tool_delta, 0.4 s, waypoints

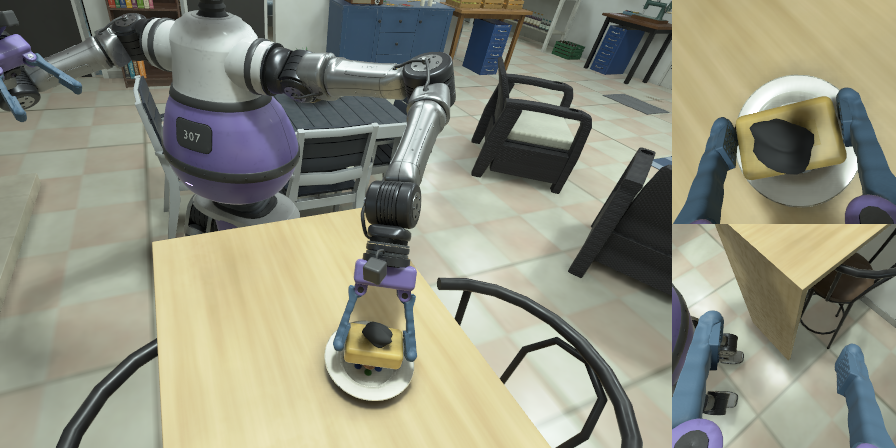R -523 324 742, 72 63 -29, -50 18 -85, 100. L 100 489 346, -7 77 -64, -99 0 11, 88. Camera 552, 5 61 79, 100 -9 0

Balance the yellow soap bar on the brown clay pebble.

R500500500 L498500502500499500490
